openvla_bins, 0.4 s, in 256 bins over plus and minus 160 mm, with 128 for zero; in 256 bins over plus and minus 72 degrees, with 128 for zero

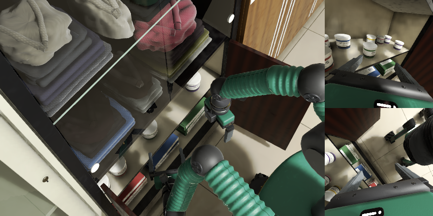R 203 68 1388, 8 49 87, 51 73 -46, 110. L 13 182 1482, -11 -66 74, 99 -16 0, 110. Base. Camera 1858, -8 -49 -87

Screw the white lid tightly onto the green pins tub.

done
